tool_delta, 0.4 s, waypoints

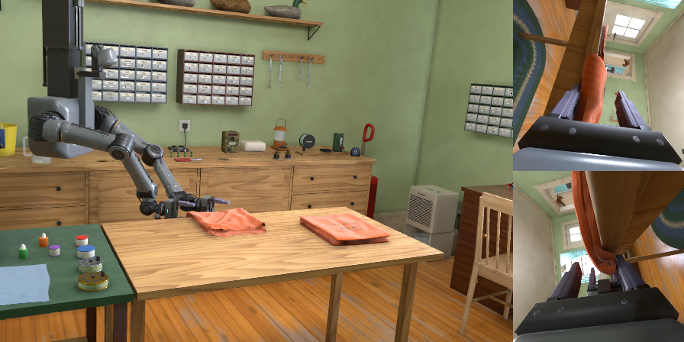R -256 679 2268, 98 1 -18, -1 100 2, 64. L -100 678 2341, 94 1 -35, 1 -100 -1, 64. Base. Camera 692, 1 20 98, 100 -7 0

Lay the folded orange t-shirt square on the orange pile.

R493490496500500500486 L506511494500500500486
